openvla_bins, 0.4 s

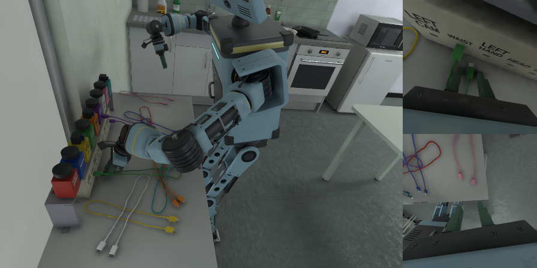R -209 -392 1416, 23 89 40, -8 -39 92, 34. L -380 150 1003, -59 70 40, -25 -63 74, 34. Base. Camera 798, 13 -78 -62

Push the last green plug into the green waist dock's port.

128 128 128 128 128 128 79 128 128 128 128 128 128 0 128 128 128
